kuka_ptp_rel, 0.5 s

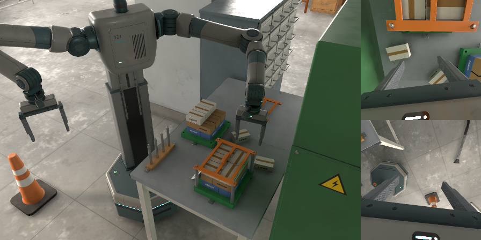R joints -6 111 -6 132 -82 67 -140, 382 -465 283, 0 0 -100, 0 -100 0, 128. L joints 82 45 -97 82 -94 77 -12, 670 348 130, -1 0 -100, -76 -65 1, 98. Torso joints 808. Base. Camera 1507 -358 1070, -73 32 -61, 43 90 -4

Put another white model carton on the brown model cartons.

R: PTP_REL {A1 0.27, A2 -0.01, A3 -0.22, A4 0.12, A5 -0.04, A6 0.01, A7 0.05}
L: PTP_REL {A1 -3.74, A2 -8.52, A3 1.54, A4 -23.25, A5 2.38, A6 -2.29, A7 -13.33}
